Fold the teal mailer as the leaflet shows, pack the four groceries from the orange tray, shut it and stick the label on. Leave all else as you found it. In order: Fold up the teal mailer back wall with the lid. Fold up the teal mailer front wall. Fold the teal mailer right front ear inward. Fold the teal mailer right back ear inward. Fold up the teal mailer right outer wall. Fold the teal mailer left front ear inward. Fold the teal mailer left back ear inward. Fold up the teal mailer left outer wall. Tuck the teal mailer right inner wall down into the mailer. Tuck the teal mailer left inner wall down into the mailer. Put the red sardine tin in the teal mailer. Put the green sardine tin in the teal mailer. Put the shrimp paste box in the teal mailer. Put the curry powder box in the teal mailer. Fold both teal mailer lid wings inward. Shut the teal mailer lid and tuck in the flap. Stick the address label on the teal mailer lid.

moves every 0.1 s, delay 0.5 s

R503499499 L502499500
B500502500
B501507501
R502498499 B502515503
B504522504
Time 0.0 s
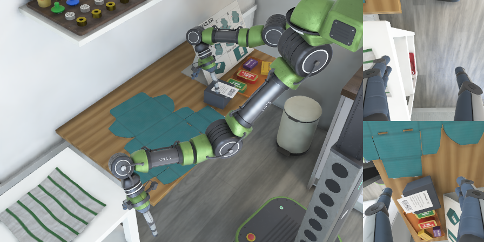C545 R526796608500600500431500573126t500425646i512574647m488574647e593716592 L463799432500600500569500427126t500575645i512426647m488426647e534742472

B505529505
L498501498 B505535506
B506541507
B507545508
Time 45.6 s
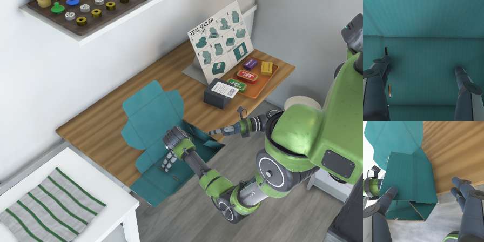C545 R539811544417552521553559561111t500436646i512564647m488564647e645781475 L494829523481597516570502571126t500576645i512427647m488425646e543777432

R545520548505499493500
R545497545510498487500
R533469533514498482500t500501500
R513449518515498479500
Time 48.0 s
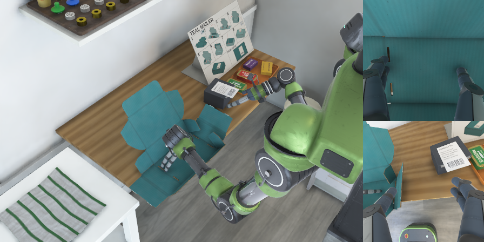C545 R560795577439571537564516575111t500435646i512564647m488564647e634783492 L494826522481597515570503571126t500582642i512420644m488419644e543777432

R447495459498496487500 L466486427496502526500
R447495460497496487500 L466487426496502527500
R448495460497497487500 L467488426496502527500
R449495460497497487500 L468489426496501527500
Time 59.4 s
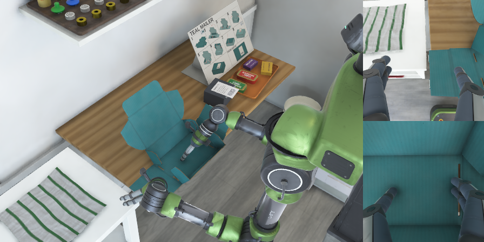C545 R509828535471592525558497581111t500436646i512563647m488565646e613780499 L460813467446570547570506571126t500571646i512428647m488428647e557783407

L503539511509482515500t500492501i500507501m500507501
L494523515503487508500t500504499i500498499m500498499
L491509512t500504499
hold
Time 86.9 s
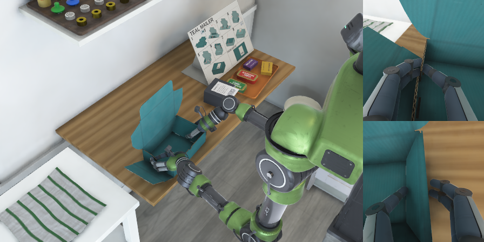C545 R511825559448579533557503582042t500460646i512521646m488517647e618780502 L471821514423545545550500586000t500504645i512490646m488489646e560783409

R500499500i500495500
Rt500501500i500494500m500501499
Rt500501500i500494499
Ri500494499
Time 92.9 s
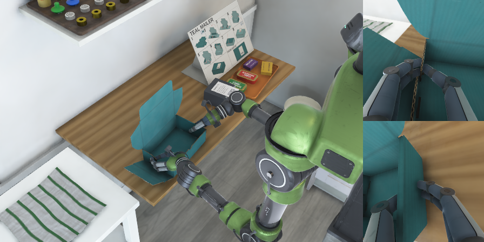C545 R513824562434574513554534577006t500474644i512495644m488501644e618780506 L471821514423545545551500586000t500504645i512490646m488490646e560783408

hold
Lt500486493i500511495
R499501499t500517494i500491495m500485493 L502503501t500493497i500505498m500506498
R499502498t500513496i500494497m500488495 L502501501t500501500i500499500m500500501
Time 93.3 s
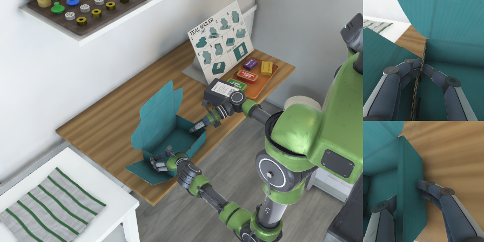C545 R513824562434574513554535577006t500475643i512495644m488500644e618780506 L471821514423545545551500586000t500504645i512490646m488490646e561783408

Rt500510497i500496498m500490496 L501499501t500502500i500498500m500498500
R500501498t500508498i500497499m500491497 L501497501t500503500i500497500m500497500
Rt500507498i500497499m500492497 L501492501t500503500i500496500m500496500
Rt500506498i500498499 L501486500t500511500i500492500m500492500
Rt500505498m500491496 L502479499t500514500i500491500m500490500
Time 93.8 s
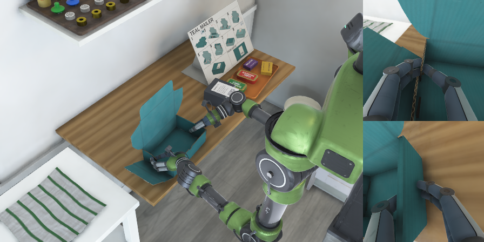C545 R513825562434574513554535577005t500475643i512495644m488500644e618780506 L472821514423545545551500586000t500505645i512490647m488489647e560783408

Ri500499500m500493497 L504473498i500494500m500493499
Rt500508498m500492497 L505471497m500498499
Rm500493498 L506471497
L504480497
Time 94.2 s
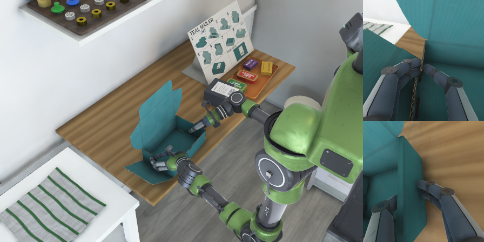C545 R512825562434574512554535577006t500474644i512496645m488500645e618780506 L472819514422543546551500586006t500509645i512486647m488486647e561783408

hold
hold
Rm500494497
L501499499
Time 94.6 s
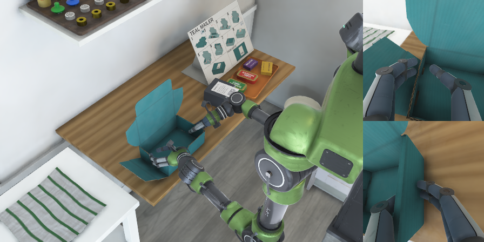C545 R512825562434574512554535577007t500473644i512496645m488498644e618780506 L472810514422542546551500586025t500521645i512479647m488479646e562783406

hold
hold
hold
R502498499
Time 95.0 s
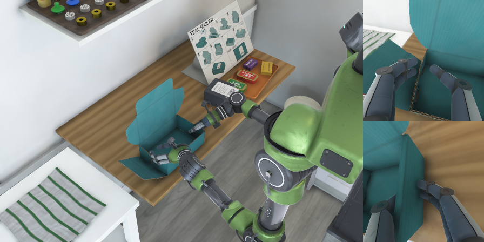C545 R512825562434574512554535577007t500473644i512496645m488498645e618780506 L473807513422542546551500586026t500522645i512479647m488479646e563783406

hold
R502498499
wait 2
R501499498502501499500 L508498514501512500500t500496500i500505500m500504500
R500499498505503497500 L514496529502525501500
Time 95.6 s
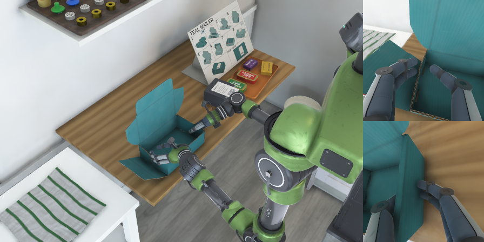C545 R513825562434574513554535577007t500473644i512496645m488498645e618780506 L473807513422542546551500586026t500522645i512479647m488479646e563783405

R500499497507505495500 L519494541503534501500t500496500i500505500
R500499498507506494500 L521493544503538502500t500496500i500504500m500504500
R500499498507506494500 L521492545503539502500t500499500i500502500m500501500
R500498498507505495500 L521492545503539501500t500495498i500504498m500503499
R500498498506504497500 L521492546503538501500t500499500i500501500m500500501
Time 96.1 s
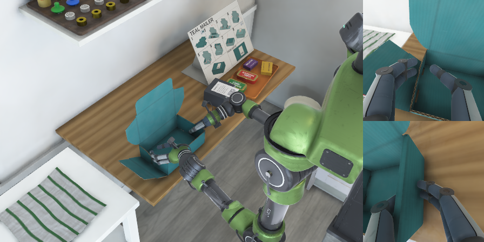C545 R513825562434574513554535577007t500473644i512496645m488498645e619780506 L474807514423542548553500585025t500521645i512480647m488480646e563783406

L521493546503538501500t500496499i500504499m500503499
L522494549503537501500t500494498i500506499m500505499
R501499500500500500500 L524496552502535501500t500500501i500501500m500501500
L530503557501525500500t500503502i500497501
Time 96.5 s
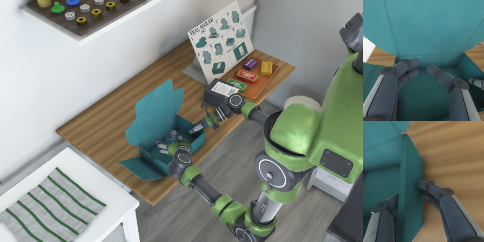C545 R513825561440577523561525576006t500474644i512496645m488498645e620781503 L481805530449539576583500556015t500516645i512485647m488484646e555782414

L533509558500514500500t500504502
L527510542
L516505522
hold
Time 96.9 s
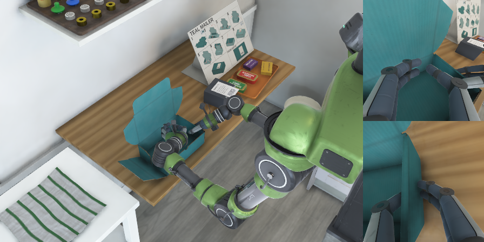C545 R513825561443577529564519575006t500474644i512496646m488498645e621781501 L489803546486535593599500515008t500513644i512489646m488486646e539776430

L502499500500500500500
hold
hold
L500500499
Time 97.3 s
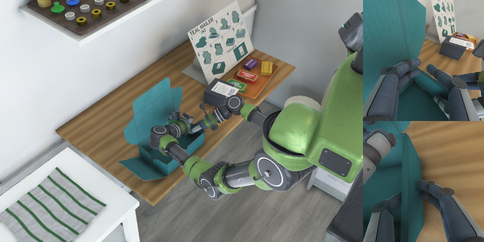C545 R512825561443577529564519575006t500474644i512496646m488498645e621781501 L499805566507534594600500492012t500515646i512486647m488486646e529765448

hold
L500505498
L500509498500501500500
L500511498
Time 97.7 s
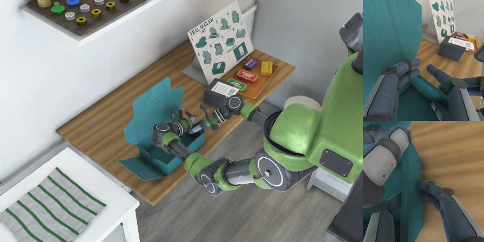C545 R513825561443577529564519575006t500474644i512497646m488498645e621781501 L500806567507534594600500492012t500515646i512486647m488486646e529764450

L500509499
L501508499
L502512498m500499501
R500499499 L502517498
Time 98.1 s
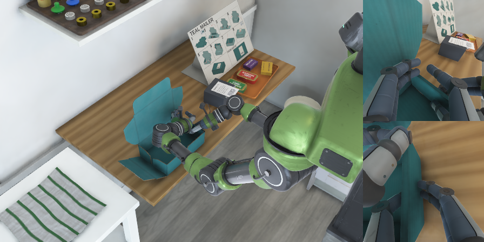C545 R513825561443577529564519575006t500474644i512497646m488498645e621781501 L500806567507534594600500492012t500515646i512486647m488486646e529764450

L502523498m500498502
L503526497
Rm500492496 L504529497m500495503
L505529496m500493504
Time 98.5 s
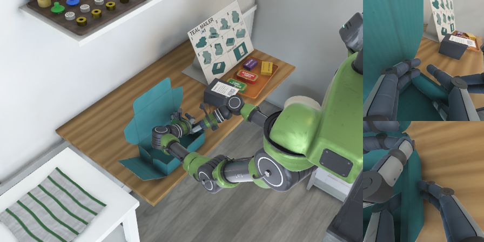C545 R513825561443577529564519575006t500474644i512497646m488498645e621781501 L500809567508533594600500491011t500515646i512486647m488487646e528762451

L506526496m500491505
R499502502 L499501501500500500500m500489506
Lm500488507
Lm500488507
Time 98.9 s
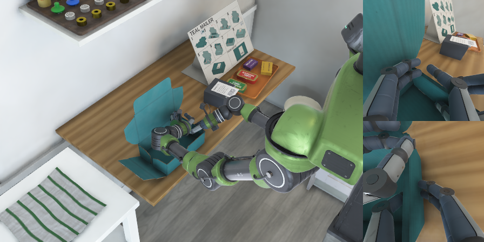C545 R513825561443577529564519575006t500475644i512498646m488499646e620781502 L499809568507531595600502491010t500515646i512486647m488490644e526760453

L500502502499500499500m500486506
Lm500487505
Rt500509498i500497499m500491496 L501500499t500507500i500493500m500481503
L501495499t500515500i500485500m500471501
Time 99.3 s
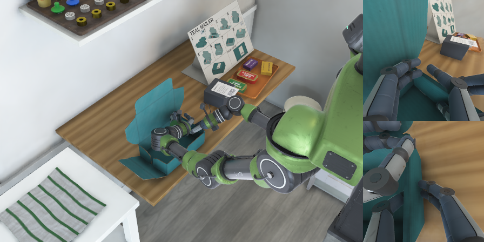C545 R513825561443577529564519575006t500475644i512498646m488499646e620781502 L499809568507530595600503491010t500515646i512486647m488491644e526760454

Ri500497498 L495489489t500523500i500477500m500463497
L484481467m500477496
L474479444499496499500m500483496
L472484426497490496500
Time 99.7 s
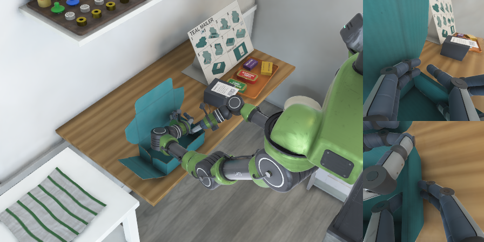C545 R513825561443577529564519575006t500475644i512497646m488498645e621781502 L498809569507529595600503491012t500515646i512486647m488486648e526760454

R501501497503501497500 L477491417495483493500m500500499
R501501497507502493500 L485496413493475490500m500509501
R500502497511502489500 L490499412492470488500m500511501
R500503497514502487500 L492500412491467486500
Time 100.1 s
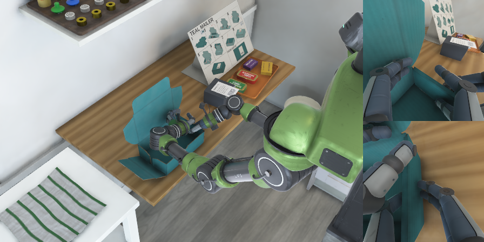C545 R512825562443577529564519575005t500474644i512496645m488498645e620781502 L497807565508530595600502491054t500535646i512467647m488460647e527764449

R500503497513501488500 L492501412491467486500
R500504498 L492501413491467486500
L490502414491468487500
R501504499501500498500i500494498 L487504416492469487500
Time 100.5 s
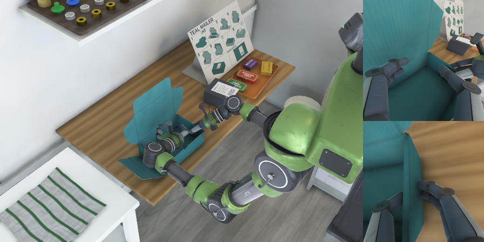C545 R512825562446578532565515575005t500475644i512497645m488498645e620781501 L488803539494536593600496508064t500539646i512462647m488453646e538776428

L479511421493474490500
L466521429495483493500
L454532438497491497500
R501505500 L444540448
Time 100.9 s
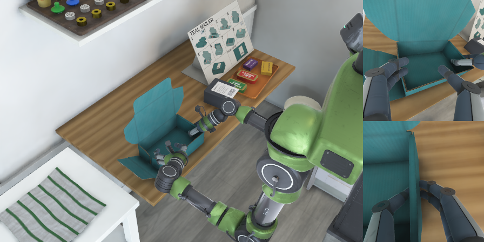C545 R512824561456578544567496574005t500476643i512498646m488497645e619781500 L484804509467549581588483546060t500539646i512462647m488461646e559783408

L450538460
L468524476
L486511489
hold
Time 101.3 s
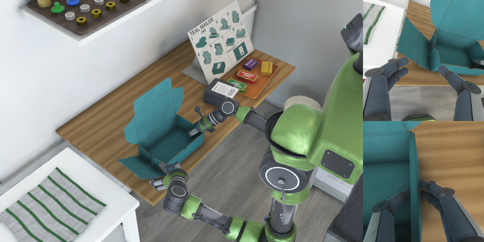C545 R512824561457578545567495574004t500476643i512498646m488497645e619781500 L477807482452560564567478571060t500539646i512462647m488461646e572782402

hold
hold
hold
hold
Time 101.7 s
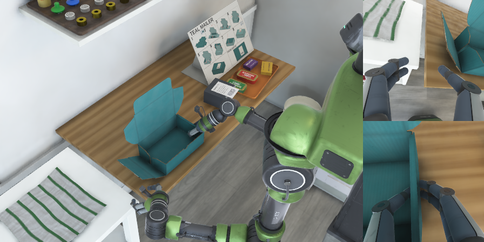C545 R512825561457578545567495574004t500476643i512498646m488497645e619781500 L461819467451561562565478573060t500539646i512462647m488461646e562783405

Ri500493496m500491495 L500499501
L500500502
hold
hold
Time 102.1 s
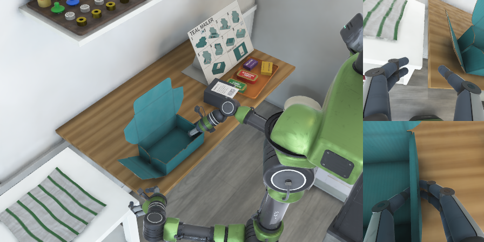C545 R512825561457578545567495574004t500476643i512498646m488497645e619781500 L460820466450561562565479573060t500539646i512462647m488461646e561783406

hold
L493499507
Rt500510497i500492496m500490494 L485499513
Ri500491496m500489494 L480499518
L481499518501500498500
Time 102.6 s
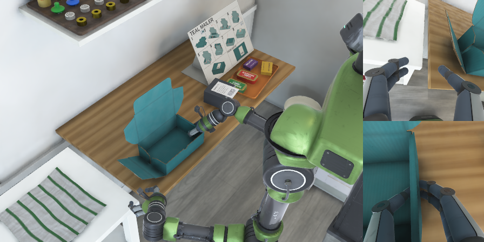C545 R512825561457578544567495574004t500476643i512498646m488497645e619781500 L459820466450561562565479573060t500539646i512462647m488461646e561783406

L487494516504501492500
L494487515508502484500
L499483515510503481500
L501483517509503481500
L493490518507504482500
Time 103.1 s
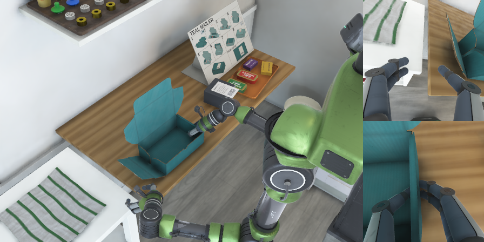C545 R512825561457578544567495574004t500476643i512498646m488497645e619781500 L455820470450561562565479573060t500539646i512462647m488461646e556782407

L485497520505505482500
L479500521503505486500
L480498523502504491500
L494492524504502493500
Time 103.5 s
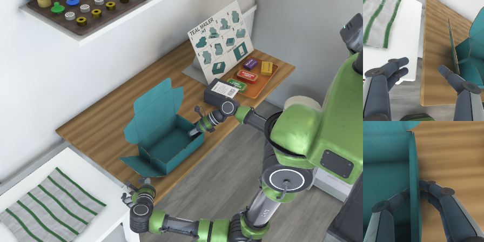C545 R512825561457578545567495574004t500476643i512498646m488497645e619781500 L452817476460563567562464570060t500539646i512462647m488461646e548781408

L510486525507500492500
R502504499 L523481528510500491500
L530479531510500491500
L531482533510500492500
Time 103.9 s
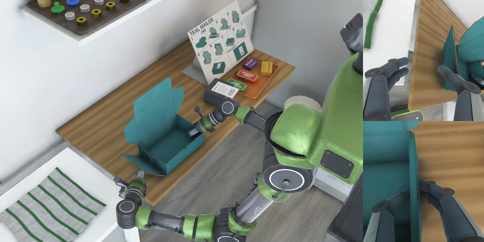C545 R512825561457578545567495574004t500476643i512498646m488497645e619781500 L449815482477564573556447564060t500539646i512462647m488461646e535778411

L532485533508500493500
L530489532
L528492530
Ri500490495 L524495526499501501500
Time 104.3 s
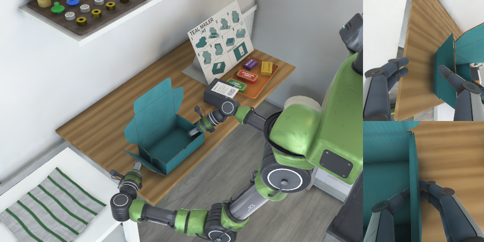C545 R512825561457578545567495574004t500476643i512498646m488497645e619781500 L449811491484561578552438559060t500539646i512462647m488461646e531777414

L521498522496501503500
L518501519493502504500t500501500
L516505517492502504500
L514508515491502505500t500502500
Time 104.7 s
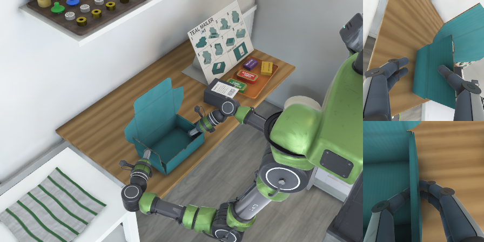C545 R512825561457578545567495574004t500476643i512498646m488497645e619781500 L460806502489555583546429553060t500539646i512462647m488461646e538779415

L513510513489502507500
L512512512487502510500t500503500
L510514510486501512500
L508517508486500513500
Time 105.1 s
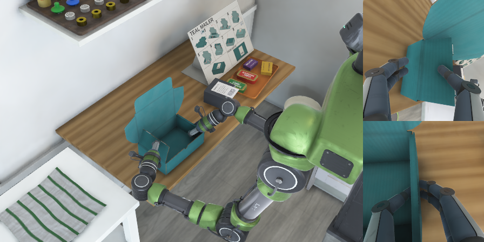C545 R512825561457578545567495574004t500476643i512498646m488497645e619781500 L467805510489557581548431555059t500538645i512462647m488461646e541779416

L506518505488499513500
L504513503492499510500
L502507501
L501502500498500502500
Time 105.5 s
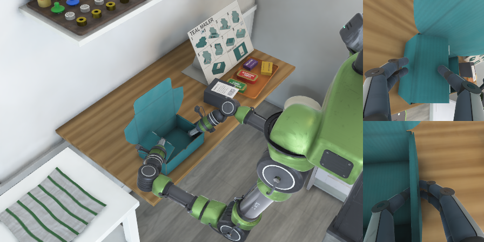C545 R512825561457578545567495574004t500476643i512498646m488497645e619781500 L471808515486566574554442561060t500538645i512462647m488461646e543780418

hold
Lt500500501
hold
L501502500498500501500t500495500i500505500m500505500
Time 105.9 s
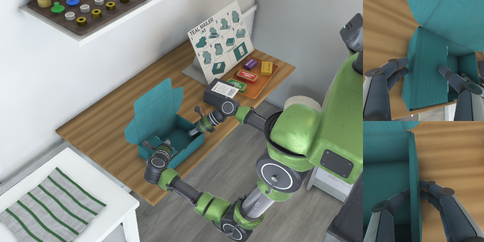C545 R512825561457578545567495574004t500476643i512498646m488497645e619781500 L473814517476573564561460569061t500540645i512462647m488461646e545780418

L502506498495500503500
L502509498491500505500i500505500m500505500
L501512498489500508500t500495500i500505500m500505500
L500512499489500509500t500495500i500505500m500505500
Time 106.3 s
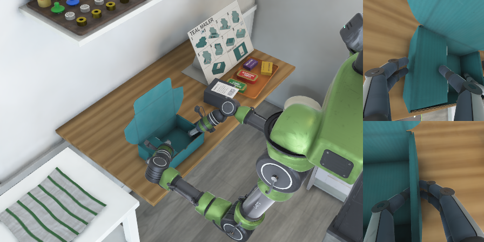C545 R512825561457578545567495574004t500476643i512498646m488497645e619781500 L473815517475573563561462569062t500541645i512462647m488461646e546780418

L500512499489500510500t500501500i500505500m500505500
Rt500510498i500489494 L500512499489500510500t500501500i500505500m500505500
L500512499489500510500t500502500i500505500m500505500
L500511499489500509500i500505500m500505500
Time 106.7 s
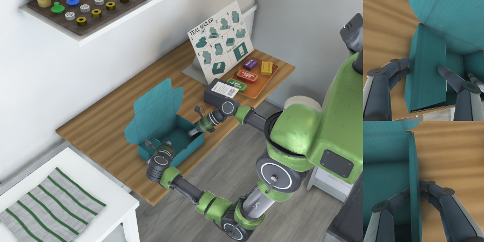C545 R512825561457578545567495574004t500476643i512498646m488497645e619781500 L473816517473576559562467571055t500538646i512466647m488465646e546780418

L499510499491500508500i500505500m500505500
L498507499493500506500i500505500m500505500
L498504498i500505500m500504500
L497502497i500505500m500504500
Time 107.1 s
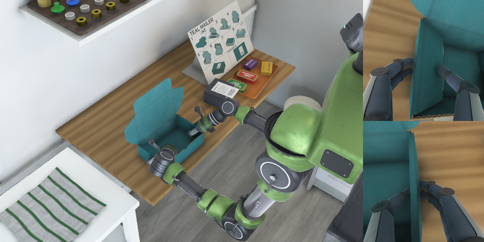C545 R512825561457578545567495574004t500476643i512497646m488497645e619781500 L473820516464579549565483574049t500537646i512472647m488471646e547780419

L496501495500500501500i500505500m500504500
L495501495501500501500i500506500m500504500
L497501497502500500500i500505500m500504500
L498500498t500499500i500506500m500504500
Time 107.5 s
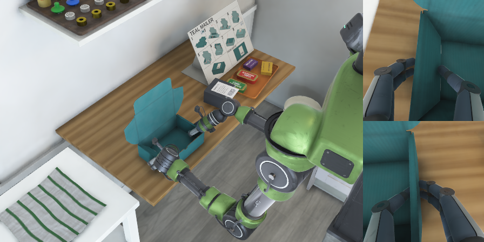C545 R512825561457578545567495574004t500476643i512497646m488497645e619781500 L472824516456580541566497575044t500538645i512477647m488477646e548780420

Lt500499500i500506500m500504500
Li500503500m500504500
Lt500500499i500500499m500504500
Lm500504500
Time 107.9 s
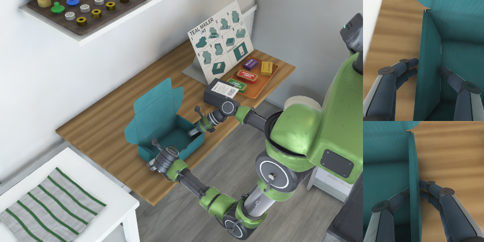C545 R512825561457578544567495574004t500476643i512497646m488497645e619781500 L471824514455580540566499575041t500540646i512483647m488481646e548780420

Lm500505500
Lt500494500i500505499m500503499
Lt500482498i500513496m500510496
L500500500501500500500t500471494i500520491m500518491
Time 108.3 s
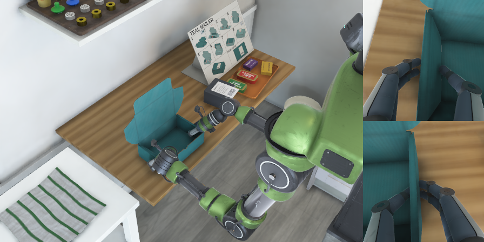C545 R512825561457578544567495574004t500476643i512497646m488497645e619781500 L471824514456580541566498575038t500541646i512487647m488485646e548780420

L501500500501500499500t500470492i500522489m500521489
L502500501502500499500t500476492i500523488m500523488
L502499501502500498500i500525488m500525488
L502499500504500497500
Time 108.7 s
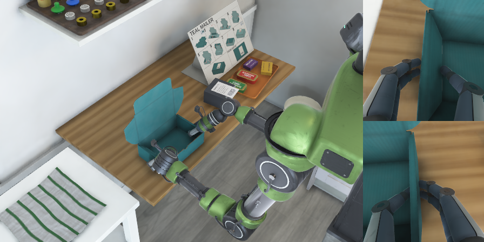C545 R512825561457578545567495574004t500476643i512497646m488497645e619781500 L470824514455580541566498575038t500543645i512487646m488488647e547780420

L501499500505500495500m500524489
L501499499507501493500t500479493
L501498499509501492500
L501498500509501492500i500520490m500521489
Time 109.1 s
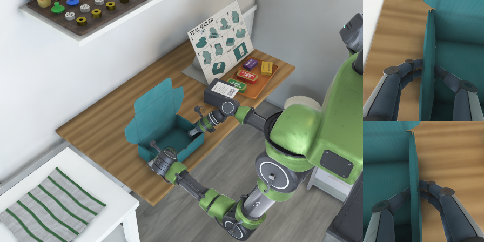C545 R512825561457578545567495574004t500476643i512497646m488497645e619781500 L470824513456579542566497575018t500527643i512493645m488492645e547780419

L501498500510500492500
L501498500510500492500
Rt500509498i500488493 L501498500510500492500t500486495i500514492
L501498500509500492500
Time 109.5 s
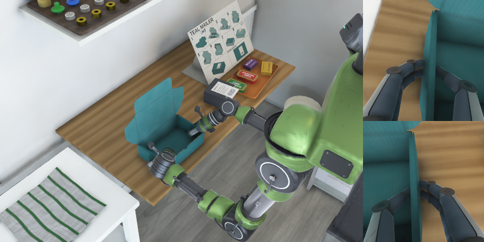C545 R512825561457578545567495574004t500476643i512498646m488497645e619781500 L469824513459579545565490575014t500527643i512497644m488495645e547780419

L501498501507500494500i500512493
L501498501505500496500t500484493
Lt500483493i500510494
hold
